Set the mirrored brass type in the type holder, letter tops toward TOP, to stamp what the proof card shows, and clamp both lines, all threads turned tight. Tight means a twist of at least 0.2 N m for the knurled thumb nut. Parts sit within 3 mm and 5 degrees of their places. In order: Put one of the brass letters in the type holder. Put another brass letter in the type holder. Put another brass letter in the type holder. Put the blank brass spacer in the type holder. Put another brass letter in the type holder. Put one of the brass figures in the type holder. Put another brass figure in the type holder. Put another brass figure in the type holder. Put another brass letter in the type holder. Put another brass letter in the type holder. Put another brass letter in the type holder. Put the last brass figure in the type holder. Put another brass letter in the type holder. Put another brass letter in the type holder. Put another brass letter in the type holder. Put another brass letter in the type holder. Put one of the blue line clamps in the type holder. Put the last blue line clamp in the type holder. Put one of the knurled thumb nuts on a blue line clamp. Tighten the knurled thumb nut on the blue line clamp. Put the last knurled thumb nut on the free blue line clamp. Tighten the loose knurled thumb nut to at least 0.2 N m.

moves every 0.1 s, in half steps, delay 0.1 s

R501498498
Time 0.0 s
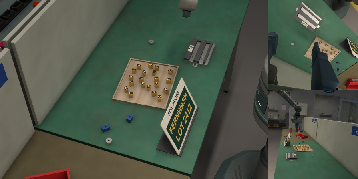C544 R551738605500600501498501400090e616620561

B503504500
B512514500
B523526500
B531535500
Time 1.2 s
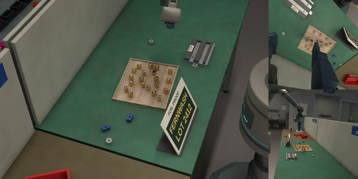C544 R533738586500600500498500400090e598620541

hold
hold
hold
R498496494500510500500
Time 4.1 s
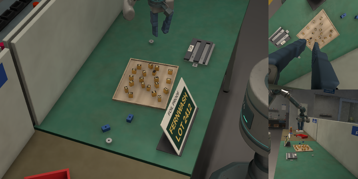C544 R518737573500600500404500472022e591623537

R501516498e498522501
R503528497e498534501
R503538497e496542501
R502546499e495546503
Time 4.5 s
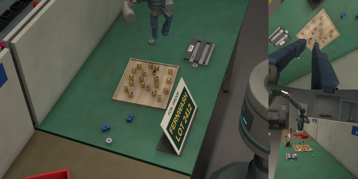C544 R518742573500600500404500472022e591628537

R502550499e493548504
R501546498e494546502
R501542498e496544501
R501536498e498544501
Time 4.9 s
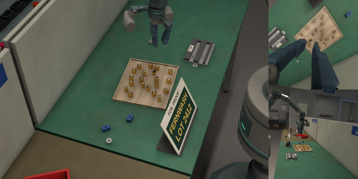C544 R518753573500600500404500472022e590638538

R502538499e498544501
R501540498e498544501
R501540498e498544501
R501540498e498544501
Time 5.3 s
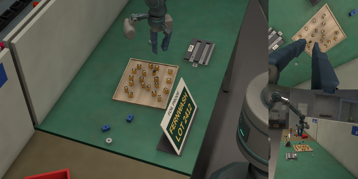C544 R518762573500600500404500472022e590647538

R502538499e498544501
R504540499e498544501
R503540497e498544501
R501540498e498544501
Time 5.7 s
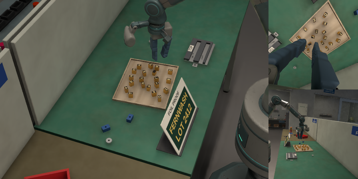C544 R519770573500600500404500472022e590656538

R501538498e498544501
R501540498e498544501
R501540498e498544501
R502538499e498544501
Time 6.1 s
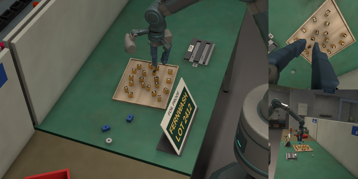C544 R519779573500600500404500472022e590664538

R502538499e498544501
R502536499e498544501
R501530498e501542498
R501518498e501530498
